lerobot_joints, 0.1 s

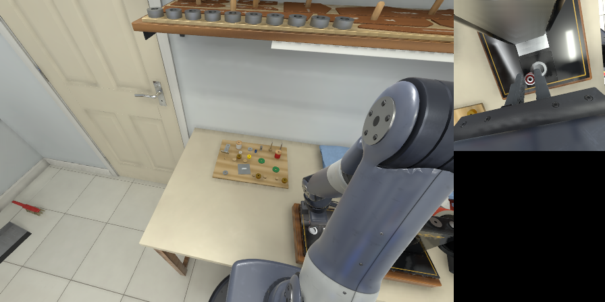R joints 5 29 124 -34 29 113, 338 -86 101, 1 -28 -96, -100 -4 0, 19. Torso joints 542. Base. Camera 18 169 766, 65 13 -74, 20 -98 0
{"j1.pos": 5.2, "j2.pos": 29.4, "j3.pos": 123.9, "j4.pos": -34.4, "j5.pos": 29.0, "j6.pos": 113.3, "grip.pos": 18, "t1.pos": 542.0, "forward.pos": 0.0, "left.pos": 0.0, "turn_left.pos": 0.0}

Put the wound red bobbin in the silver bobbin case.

{"j1.pos": 6.9, "j2.pos": 29.2, "j3.pos": 126.4, "j4.pos": -37.6, "j5.pos": 26.9, "j6.pos": 115.1, "grip.pos": 14, "t1.pos": 542.0, "forward.pos": 0.0, "left.pos": 0.0, "turn_left.pos": 0.0}
